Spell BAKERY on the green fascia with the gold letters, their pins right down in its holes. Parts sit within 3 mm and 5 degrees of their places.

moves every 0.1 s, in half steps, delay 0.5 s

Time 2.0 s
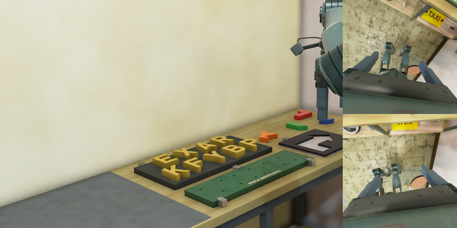C516 R626604590501600500563499577110e700559587 L590583527500600500564499577110e574543455

hold
B503500504
B511500514
B523499528
B534499542
B543500554
B550500563
B555501568
B559501572
B559501573
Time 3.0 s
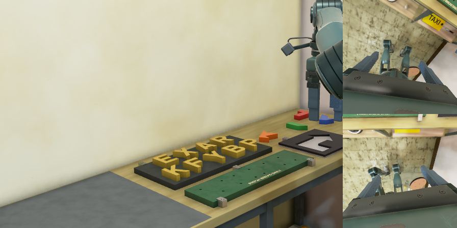C516 R614604592501600501559499581110e691559592 L583582527500600500560500580110e571543454

B556501571
B550501564
B544500556
B536500545
B527500534
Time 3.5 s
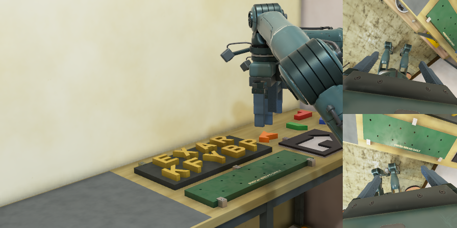C516 R562604594501600501537499593110e640559612 L548583523500600500538499593110e556543450

B516500520
hold
hold
hold
hold
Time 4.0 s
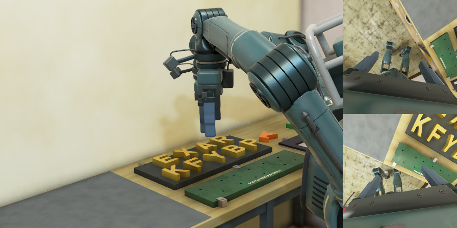C516 R521604585501600501517499599110e587559619 L522583513500600501518499598110e543543442

hold
hold
R503502508500516500477
R506506516500532500500
R512510527500538500500
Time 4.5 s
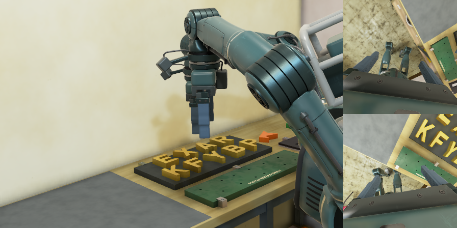C516 R515604583500600501514499599110e580559619 L518582510500600501515499599110e541543440

R516512538500538500500
R518516548500538500500
R522518554500536500500
R523518556500536500500
R522518558500536500500
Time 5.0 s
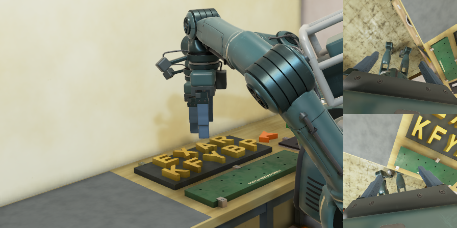C516 R516605585500600501529499596092e581559619 L518583510500600500515499599110e541543440

R524520559500538500500e532538527
R524520559501538498500e530542527
R522520558500538500500
R522518558500536500500
R524518559500536500500
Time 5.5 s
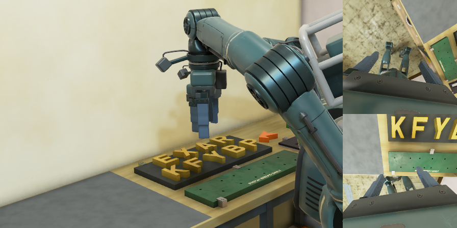C516 R521609597500600501557499582087e589565626 L518583510500600501515499599110e541543440

R522520558501536498500
R522520558501536498500
R522518558500536500500
R522518558500536500500
R522520558502538501500
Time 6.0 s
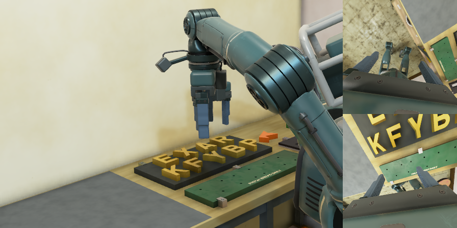C516 R527614614500600500583500556087e598576632 L518583510500600501515499599110e541543440

R522520558502538501500
R523518556501536498500
R518514543501526498500
R511510529500518500500
R509508524500514500500
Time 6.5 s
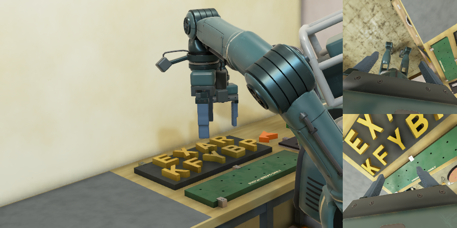C516 R534620631500600500598500520087e604588637 L518583510500600501515499599110e541543440

R509508524502514501500e506510501
R509508524502516501500e508508501
R509508524500516500500e513496499
R511512525498516499500e519484497
R513514525500518500500e522472495
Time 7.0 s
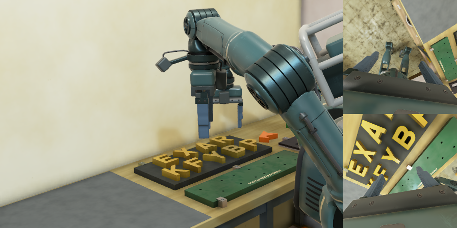C516 R539624642500600500600500495087e607600639 L518583510500600501515499599110e541543440

R511514525500516500500
R512516527500520500500
R516526538500528500500
R520534544500536500500
R515538540500538500500
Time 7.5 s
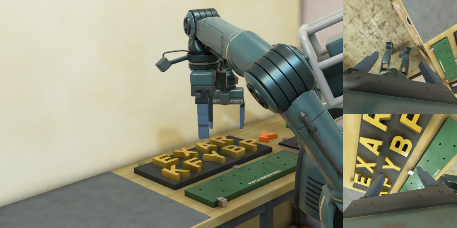C516 R541627649500600500598500480087e610600638 L518583510500600500515499599110e541543440

R511540529500538500500
R507536519500536500500
R504528511500536500500
R502520505500538500500
R500514500500532500500
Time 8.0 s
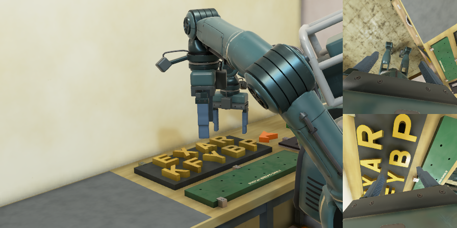C516 R545633658500600500591500459087e615593636 L518583510500600501515499599110e541543440

R501510498500516500500
R500508500
hold
hold
hold
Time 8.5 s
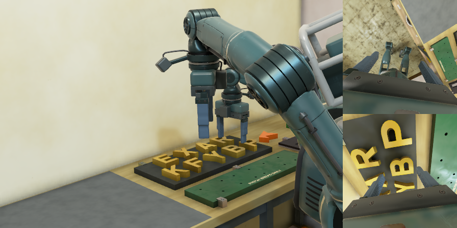C516 R547642663500600500568500427087e617592636 L518583510500600500515499599110e541543440

R502516495
R504532491
R502538495
R503534499500500500492
R502528501
R500518500
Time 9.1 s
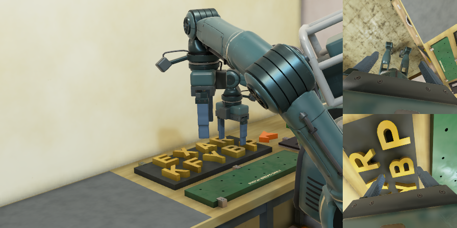C516 R547643663500600500565500424087e617591636 L518583510500600500515499599110e541543440

R500510500
hold
hold
R500498500500500500476
hold
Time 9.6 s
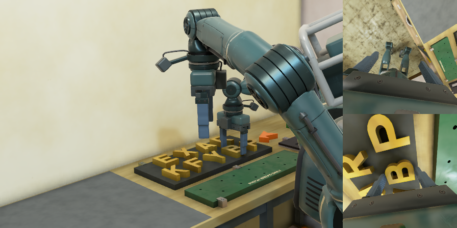C516 R547652662500600500566500424079e618591635 L518583510500600500515499599110e541543440

hold
hold
hold
Re499488497
Re495476496
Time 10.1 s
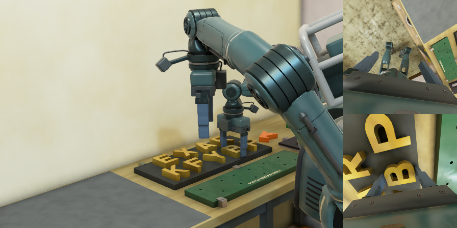C516 R547653661500600500566500425078e618591635 L518583510500600500515499599110e541543440

Re494474495
Re494470493
Re493468492
R498490499e493468490
R498474499e499480493
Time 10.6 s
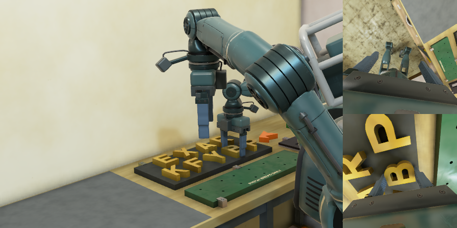C516 R547653662500600500566500425070e618590635 L518583510500600500515500599110e541543440

R497456488
R489442462
R480444436
R474460416
R470480405
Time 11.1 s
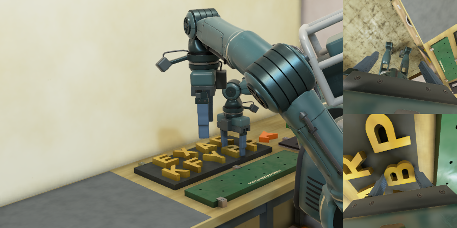C516 R547653661500600500566499425070e616582633 L518583510500600500515500599110e541543440

R469492403
R468498400
R467500399e467488500
R468500402498500499500e458478496
R468500402e451470491
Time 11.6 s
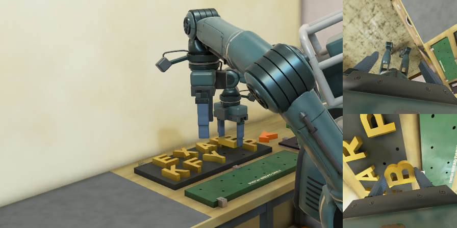C516 R543640649500600500566500425070e617577631 L518583510500600500515500599110e541543440

R468500402e447464485
R468502402e443458476
R469504405
R470506412
R475512425
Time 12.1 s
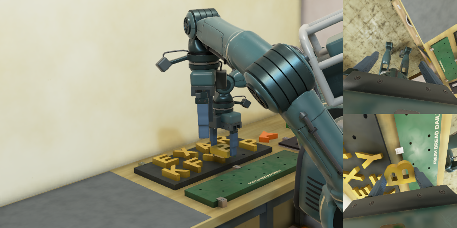C516 R535638622500600501566500425070e609573631 L518583510500600500515500599110e541543440

R481516450
R489516471
R496512489
R498506499500500500500
hold
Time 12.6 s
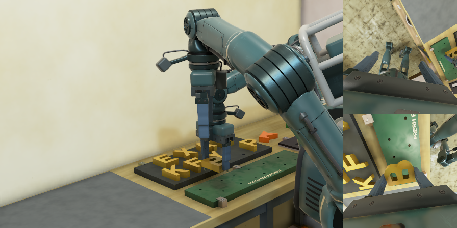C516 R527639595500600501566500425070e593561624 L518583510500600500515500599110e541543440

hold
hold
R496514505
R492528507501500503500
R495532506
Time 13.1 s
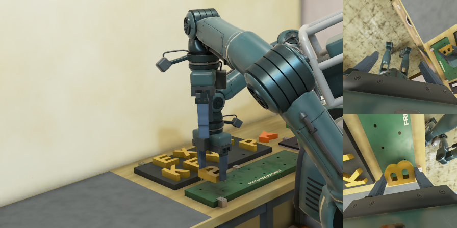C516 R524643588500600500566500425070e586559620 L518583510500600500515500599110e541543440

R499528502
R500522500
R500518500
R500518500
R500520500
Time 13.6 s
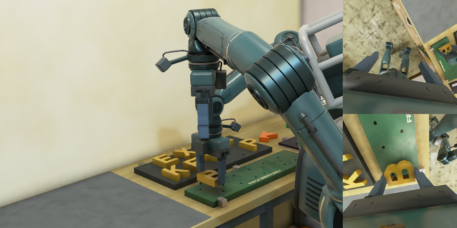C516 R523647589499600500566501425070e584559620 L518583510500600500515500599110e541543440

R499522502
R499522502
R499518502
hold
hold
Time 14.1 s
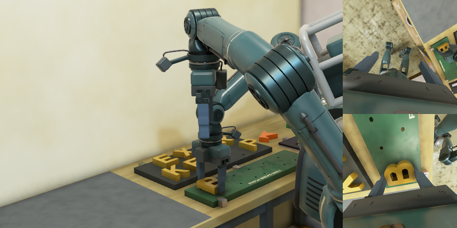C516 R523651589499600500566501425070e582560621 L518582510500600501515499599110e541543440

R499510502
R500504500500500500516
R500502500
hold
R500498500
R500496500
R500480500
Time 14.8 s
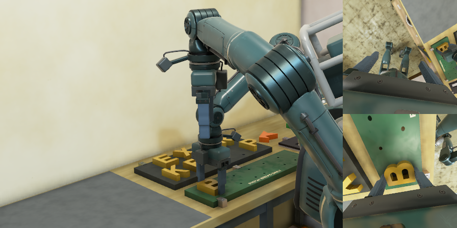C516 R523653589499600500566501425070e581561621 L518583510500600501515499599110e541543440

R500460504
R500446529
R501444555
R501458581
R501478595
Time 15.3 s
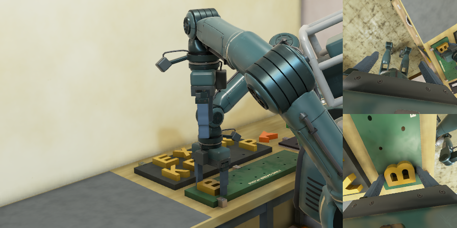C516 R523653589499600500566501425086e581561621 L518583510500600501515499599110e541543440

R501492599
R500498601
R501500604
R500500603
R500500603502498501500
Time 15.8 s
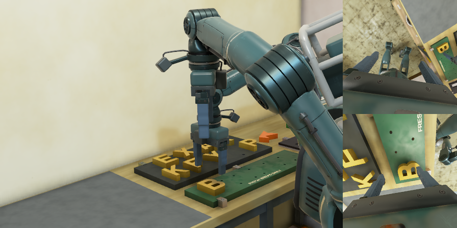C516 R523641600499600500566501425086e592562624 L518583510500600501515499599110e541543440

R500500603
R500500603
R500500603
R500500603
R500500601
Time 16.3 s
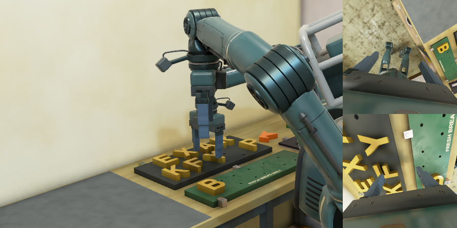C516 R523639628500600500566500425086e598571630 L518583510500600501515499599110e541543440

R498504596
R498508587
R497512565
R498514539504498502500
R498512519
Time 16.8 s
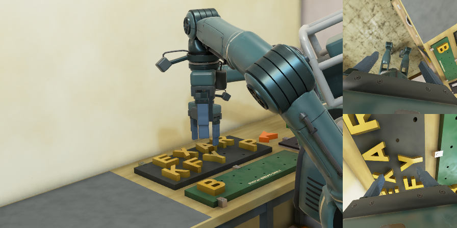C516 R524640653500600499566500425086e595577633 L518583510500600501515499599110e541543440

R499508506
hold
R500502500
hold
hold
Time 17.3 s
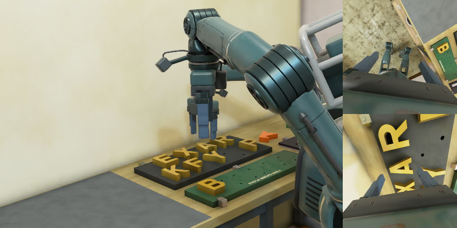C516 R524642676500600499566500425086e585580633 L518583510500600501515499599110e541543440

R508518497500502500500
R517534497498504499500
R513540499
R506536501500502500492
R503528499
R501518498
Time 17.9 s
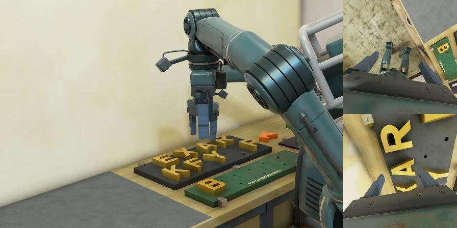C516 R524644677500600500567501425086e585581633 L518583510500600500515499599110e541543440

hold
R499502502
R500500500500500500476
R500500500e496494498
hold
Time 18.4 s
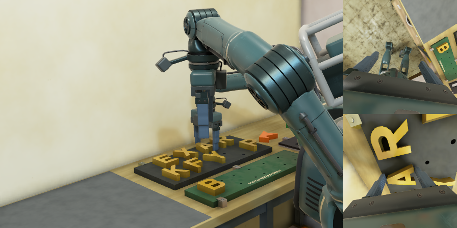C516 R526653676500600500565500424078e588584635 L518583510500600500515499599110e541543440

hold
R500498500
R500482500
R501464494
R505448474500498500500
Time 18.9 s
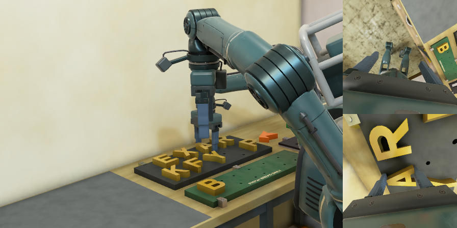C516 R526654676500600500565500424071e587584634 L518583510500600500515500599110e541543440

R510440448
R514452425
R518472412
R519488403
R519494399496500498500e542492495
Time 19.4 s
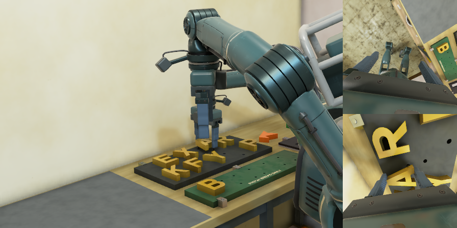C516 R527648675500600500565500424070e588582634 L518583510500600500515500599110e541543440

R519498399
R518500401
R517500398
R517500400499500497500
R517502400
